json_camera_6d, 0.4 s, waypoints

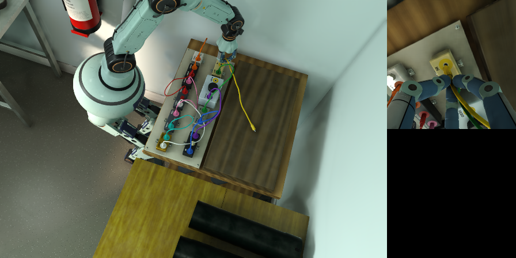R 140 -324 1617, -7 46 89, 29 86 -42, 4, tips 0 -10 147, 9 6 147, -8 6 147. Base. Camera 2196, 8 -42 -90
{"arm": {"position": [0.140, -0.324, 1.617], "rotation": [0.955, -0.226, 0.190, 0.287, 0.860, -0.421], "gripper": 0.004, "thumb": [0.000, -0.010, 0.147], "index": [0.009, 0.006, 0.147], "middle": [-0.008, 0.006, 0.147]}, "base": [0.000, 0.000, 0.000]}

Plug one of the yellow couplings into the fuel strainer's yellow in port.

{"arm": {"position": [0.139, -0.323, 1.621], "rotation": [0.956, -0.226, 0.189, 0.287, 0.860, -0.422], "gripper": 0.001, "thumb": [0.000, -0.009, 0.146], "index": [0.007, 0.004, 0.146], "middle": [-0.007, 0.004, 0.146]}, "base": [0.000, 0.000, 0.000]}
